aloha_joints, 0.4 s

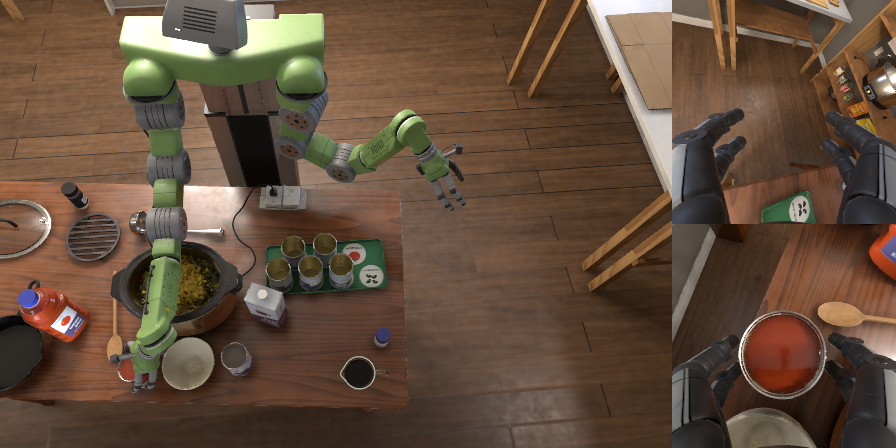R joints -2 43 27 27 118 106 -51, 713 -294 79, 16 -47 -87, -95 -33 0, 99, tips 18 -57 147, 18 58 146, -18 57 147, -18 -57 147. L joints 69 -13 70 96 136 138 -118, 281 626 303, 38 60 -70, 92 -17 35, 91, tips 18 54 146, 18 -53 147, -18 -54 147, -18 54 146. Torso joints 624. Base. Camera 998 257 1551, -45 2 -90, 3 100 1
[1.210, -0.224, 1.223, 1.669, 2.376, 2.404, -2.064, 0.72, 0.018, 0.054, 0.146, 0.018, -0.053, 0.147, -0.018, -0.054, 0.147, -0.018, 0.054, 0.146, -0.035, 0.746, 0.465, 0.469, 2.062, 1.844, -0.896, 0.78, 0.018, -0.057, 0.147, 0.018, 0.058, 0.146, -0.018, 0.057, 0.147, -0.018, -0.057, 0.147, 0.624, 0.000, 0.000, 0.000]

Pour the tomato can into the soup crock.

[1.210, -0.224, 1.223, 1.669, 2.375, 2.404, -2.064, 0.72, 0.018, 0.054, 0.146, 0.018, -0.053, 0.147, -0.018, -0.054, 0.146, -0.018, 0.053, 0.146, -0.026, 0.759, 0.414, 0.469, 2.092, 1.782, -0.857, 0.79, 0.018, -0.057, 0.147, 0.018, 0.058, 0.146, -0.018, 0.057, 0.147, -0.018, -0.057, 0.147, 0.624, 0.000, 0.000, 0.000]
